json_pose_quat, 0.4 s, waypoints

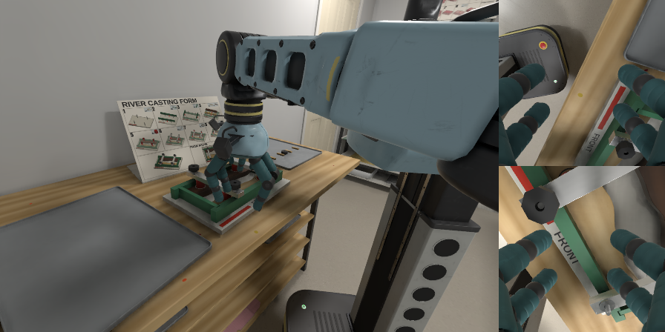R 424 4 138, 1 0 -100, 53 -85 0, 44, tips 19 -31 131, 19 30 131, -19 30 131, -19 -30 131. L 393 238 171, 0 0 -100, 98 -22 0, 56, tips 19 36 131, 19 -36 131, -19 -36 131, -19 36 131. Base. Camera 351 587 376, 8 -92 -39, -99 -10 4
{"right": {"position": [0.424, 0.004, 0.138], "rotation": [0.001, -0.961, -0.278, -0.003], "gripper": 0.044, "thumb": [0.019, -0.031, 0.131], "index": [0.019, 0.030, 0.131], "middle": [-0.019, 0.030, 0.131], "ring": [-0.019, -0.030, 0.131]}, "left": {"position": [0.393, 0.238, 0.171], "rotation": [0.000, 0.781, 0.624, -0.001], "gripper": 0.056, "thumb": [0.019, 0.036, 0.131], "index": [0.019, -0.036, 0.131], "middle": [-0.019, -0.036, 0.131], "ring": [-0.019, 0.036, 0.131]}, "base": [0.000, 0.000, 0.000]}

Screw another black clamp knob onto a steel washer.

{"right": {"position": [0.404, -0.096, 0.138], "rotation": [0.000, -0.797, -0.603, -0.002]}, "left": {"rotation": [-0.001, 0.781, 0.624, -0.001], "index": [0.019, -0.037, 0.131]}}
